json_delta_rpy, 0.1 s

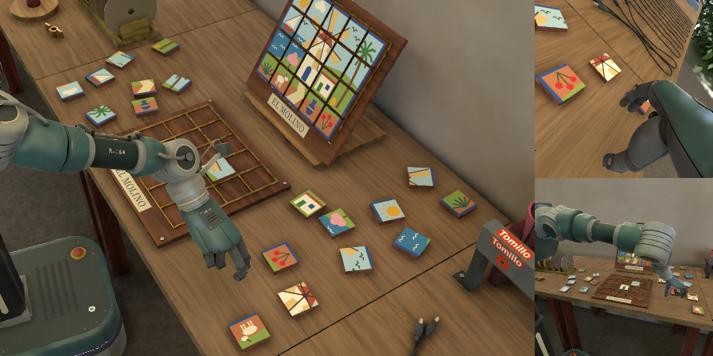R 409 -559 886, 1 1 -100, 39 -92 -1, 72, tips 15 3 125, 24 90 126, 6 90 125, -10 40 66, -22 39 60. Base. Camera 203 -1277 1848, 27 65 -71, 93 -37 1

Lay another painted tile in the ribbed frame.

{"arm": {"position": {"x": -0.7, "y": -25.7, "z": -0.4}, "rotation": {"roll": 0.1, "pitch": 0.3, "yaw": -3.5}}}
